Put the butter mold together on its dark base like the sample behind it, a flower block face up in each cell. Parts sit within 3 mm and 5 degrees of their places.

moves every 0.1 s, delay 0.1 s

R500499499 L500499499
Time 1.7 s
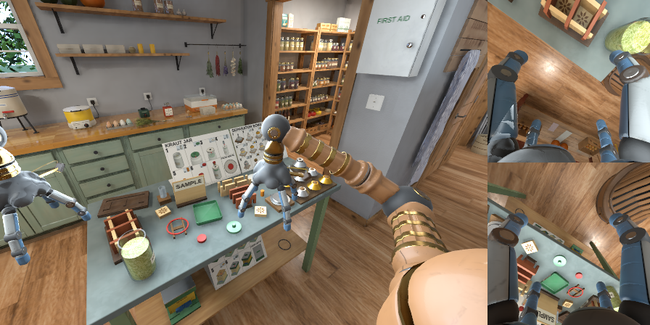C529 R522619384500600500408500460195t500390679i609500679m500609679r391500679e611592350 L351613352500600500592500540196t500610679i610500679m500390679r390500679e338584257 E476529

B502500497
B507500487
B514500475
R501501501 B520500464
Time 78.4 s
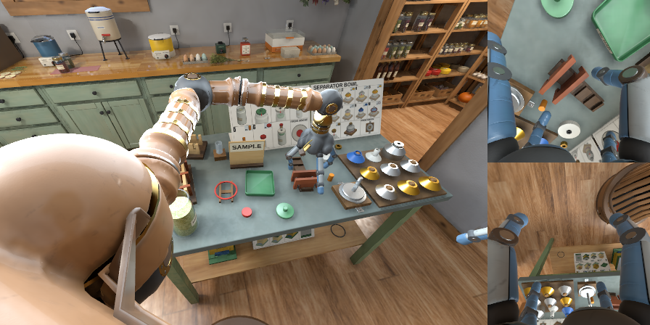C544 R650614282500600500421500561195t500390679i609500679m500609679r391500679e663586188 L565646393500600500400500495123t500571679i643500660m500429678r360500663e462564384 E537544

hold
hold
L498500500
L497500500
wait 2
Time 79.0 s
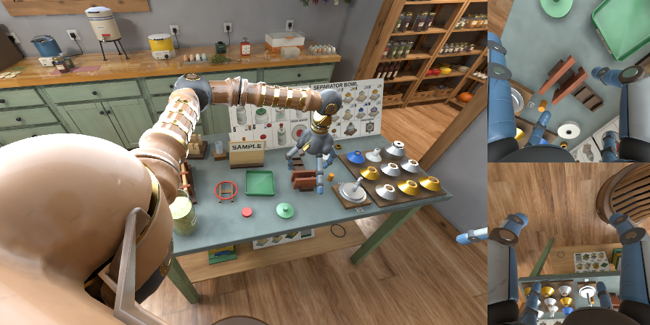C544 R650614282500600500421500561195t500390679i609500679m500609679r391500679e663586188 L565646393500600500400500495123t500571679i643500660m500429678r360500663e461564384 E537544

hold
L499503500
L499508500500500499500
L499513500
L499515500
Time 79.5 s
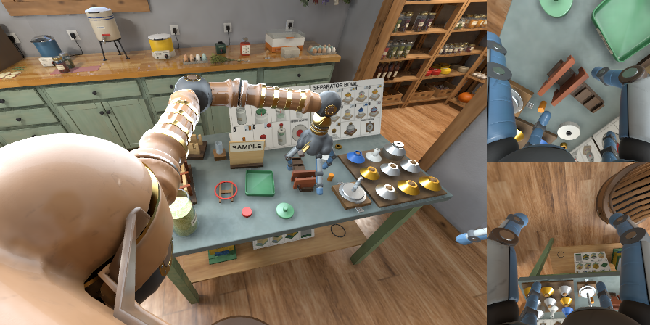C544 R650614282500600500421500561195t500390679i609500679m500609679r391500679e663586188 L565648393500600500400500494123t500571679i643500660m500429678r360500663e461565384 E537544

L500511499
L499506499
L499503499
hold
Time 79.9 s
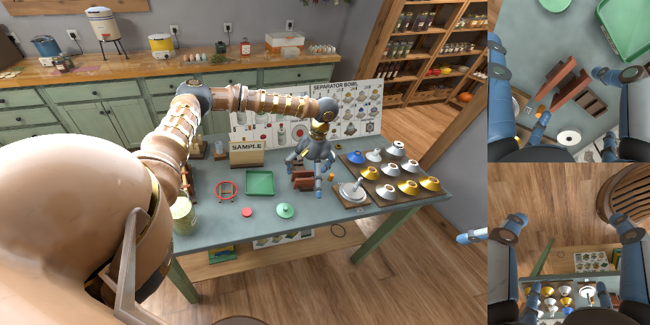C544 R650614282500600500421500561195t500390679i609500679m500609679r391500679e663586188 L565653393500600500400500494123t500571679i643500660m500429678r360500663e461568384 E537544

hold
hold
Lt500494500i503500498m500506500
L498500499t500489500m500511500
L498501499t500488500m500512500
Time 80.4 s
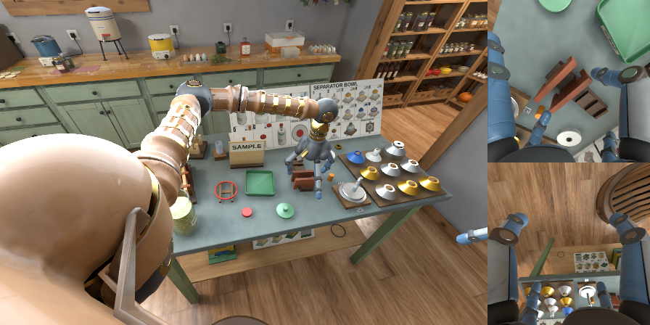C544 R650614282500600500421500561195t500390679i609500679m500609679r391500679e663586188 L565654393500600500400500495117t500568679i645500659m500432678r360500663e461569384 E537544

Lt500498500m500501500
L499501500t500493499i497500502m500511499r496500496
L499500500t500485497i493500506m500524495r499500500
L499495500t500479495i492500506m500532492r503500503e504495500
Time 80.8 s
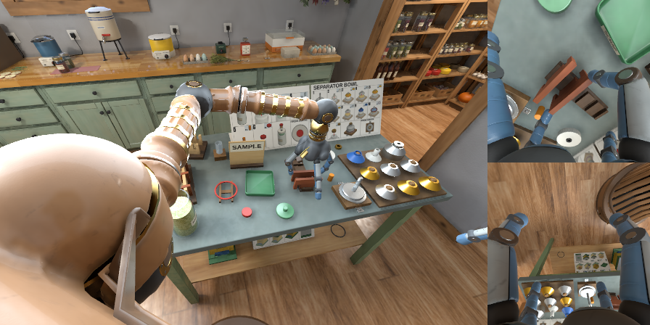C544 R650614282500600500421500561195t500390679i609500679m500609679r391500679e663586188 L565654393500600500400500494108t500563679i644500659m500436679r360500663e461569384 E537544

L499488500500499500500i492500506r506500505
L499479499t500477494i492500506m500532491r508500506
L498471499500498500500i492500505r507500505
L499460499500497499500i492500505r504500503e499479499
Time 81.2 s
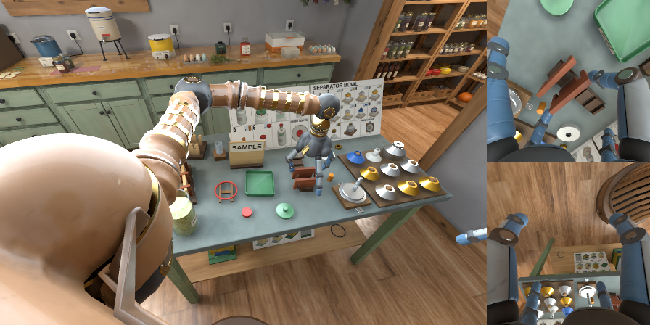C544 R650614282500600500421500561195t500390679i609500679m500609679r391500679e662587188 L565648393500600500400500493106t500562679i634500667m500437678r368500669e461566384 E537544

L499451499500496499500i492500505e501476499
L499447500500496500500i492500505r499500499e501475498
L498448500499496500500i492500504e501474497
L492452502499496499500i492500504e496478497
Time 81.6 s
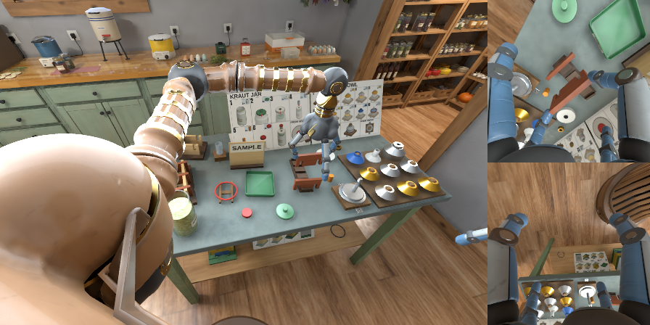C544 R650615282500600500421500561195t500390679i609500679m500609679r391500679e663587188 L565627393501600501401501487106t500562678i624500673m500437678r371500671e460555384 E537544

L484456506500495499500i493500503r503500502e489480497
L471470510500490499500r505500503e476486497
L460484514499486498500e465494497
L453493518499485498500e459500496
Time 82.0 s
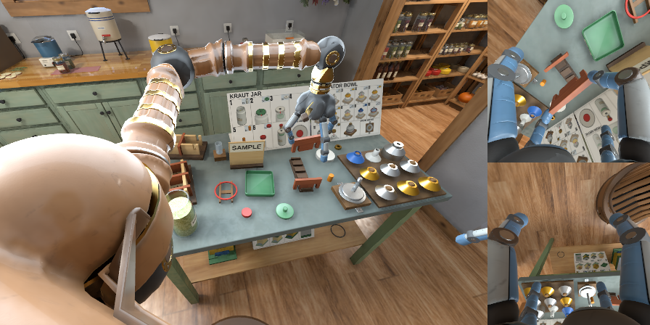C544 R650614282500600500421500561195t500390679i609500679m500609679r391500679e662587188 L556611396503600501403503475106t500562678i616500676m500437678r374500673e452546382 E537544

L450498519500486498500e457502494
L450500518500487498500r502500501e457502492
L450500518499487498500e458502490
L450499518499486499500
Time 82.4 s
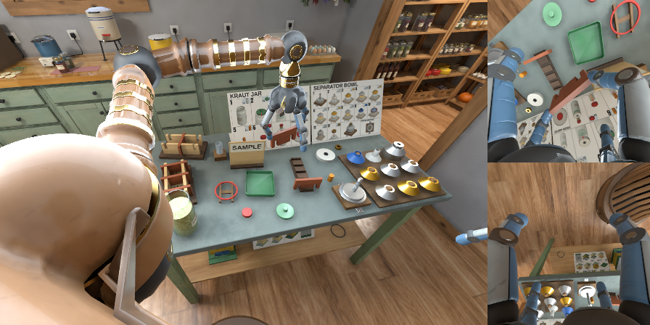C544 R650614282500600500421500561195t500390679i609500679m500609679r391500679e663587188 L535610405507600501411507454106t500562678i616500676m500437678r377500674e431545379 E537544

L450499518500486499500r502500501
L451500518500487498500e464503486
L450500518500487498500e465500484
L450499518500486499500
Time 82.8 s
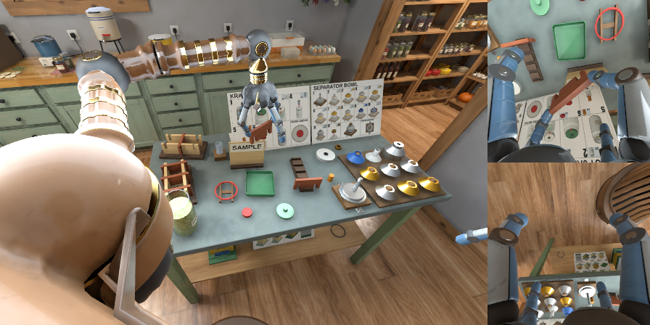C544 R650614282500600500421500561195t500390679i609500679m500609679r391500679e663587188 L513610413509600503423509437106t500562678i616500676m500437678r378500675e412546372 E537544

L451499518500486499500
L451499518500486499500e471504483
L450499518500486499500e474502483
L451499517500487499500e476502483
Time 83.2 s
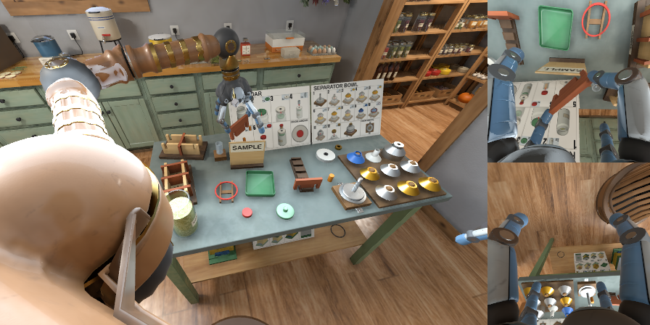C544 R650614282500600500421500561195t500390679i609500679m500609679r391500679e663587188 L491610422511599505439510421106t500562678i616500676m500437678r378500675e396548364 E537544

L451499517500487498500e477504483
L451499518500486498500e479505484
L451499518500486499500e482503485
L452499518500487499500e485501486
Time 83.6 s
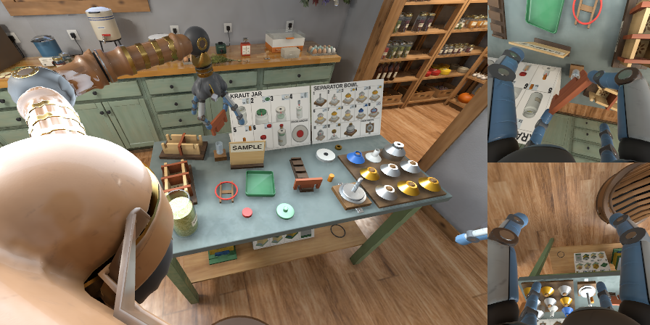C544 R650614283500600500421500561195t500390679i609500679m500609679r391500679e663587188 L469610431513599506458511410106t500562678i616500676m500437678r378500675e385550355 E537544

L452499517501487499500e486503487
L454500516501486499500e488504489
L458503514500486499500e490503490
L466514511500487499500
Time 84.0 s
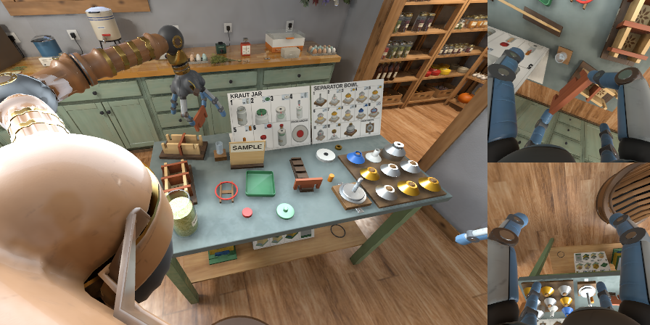C544 R650614283500600500421500561195t500390679i609500679m500609679r391500679e663587188 L448611439514599509478512403106t500562678i616500676m500437678r378500675e377551349 E537544

L474526509501489499500
L486536505501492499500
L495538501501494500500e497520499
L499534498501495500500e498515499
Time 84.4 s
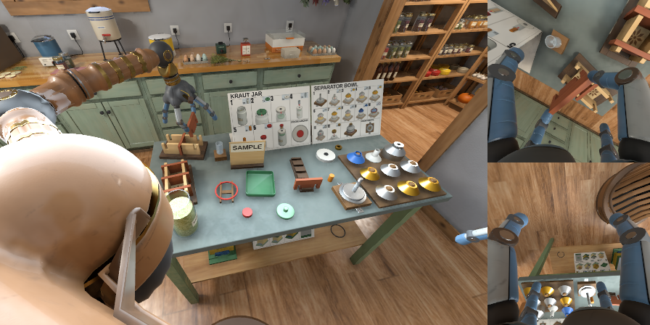C544 R650614283500600500421500561195t500390679i609500679m500609679r391500679e663587188 L438624443515598511493512401106t500562678i616500676m500437678r378500675e374558346 E537544

L500525497500496500500e500514501
L501516498500498500500e502510503
L501509499e501505501
L500504498
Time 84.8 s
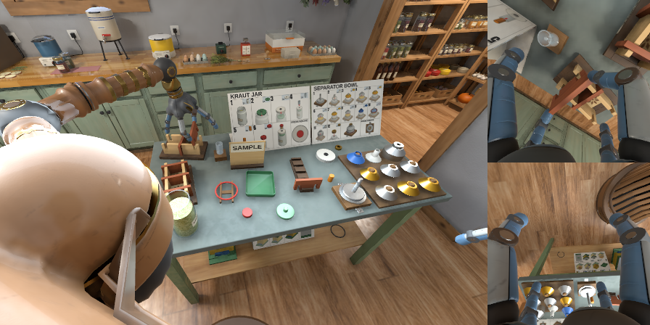C544 R650614283500600500421500561195t500390679i609500679m500609679r391500679e663587188 L438635443514598512498512401106t500562678i616500676m500437678r378500675e373564346 E537544

hold
hold
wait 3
L502498498
hold
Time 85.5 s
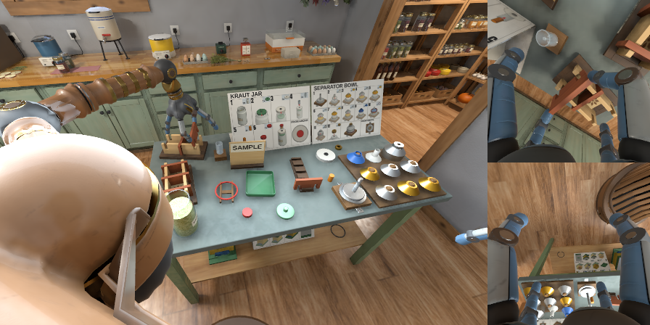C544 R650614283500600500421500561195t500390679i609500679m500609679r391500679e663587188 L438636443514598512498512401106t500562678i616500676m500437678r378500675e373565345 E537544

hold
hold
L500499499500499500500
L501499499
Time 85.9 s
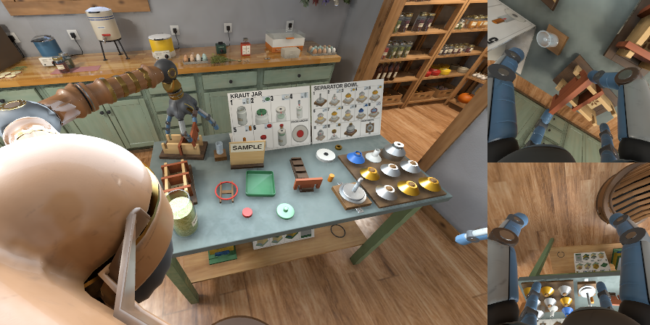C544 R650614283500600500421500561195t500390679i609500679m500609679r391500679e663587188 L438635443514598512498512401106t500562678i616500676m500437678r378500675e373565346 E537544

L501500499
L500502499
L500502499
L500501500
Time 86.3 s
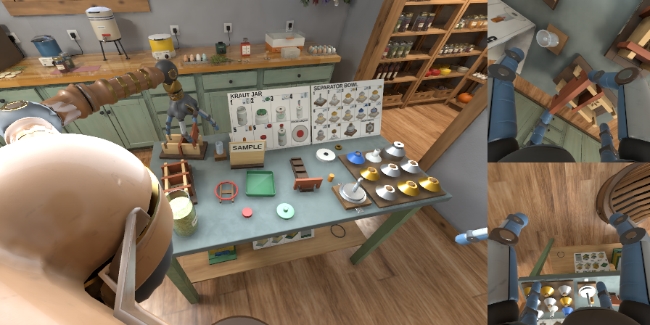C544 R650614283500600500421500561195t500390679i609500679m500609679r391500679e663587188 L439637443514598512499512401106t500562678i616500676m500437678r378500675e373565346 E537544

L501501500
L501502498
L501502498
L500502498
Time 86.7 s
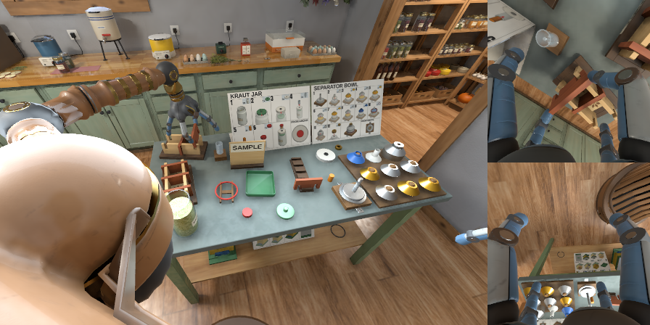C544 R650614283500600500421500561195t500390679i609500679m500609679r391500679e663587188 L439638443514598512499512401106t500562678i616500676m500437678r378500675e373566346 E537544

L500502499
hold
L500501501498500500500
L500502502495501500500
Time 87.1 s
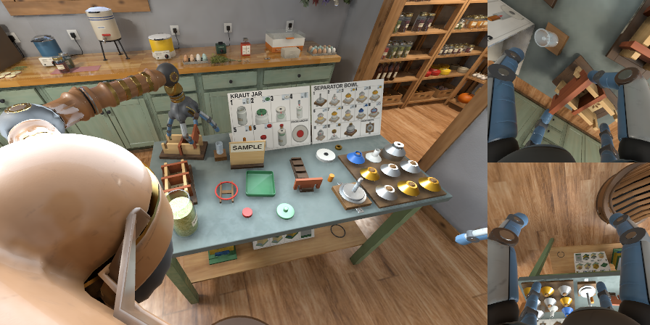C544 R650614283500600500421500561195t500390679i609500679m500609679r391500679e663587188 L439639444514598512498512401106t500562678i616500676m500437678r378500675e374567346 E537544

L500502503494501500500
L501503502494501500500
L500503501495500500500
L500503500497500501500
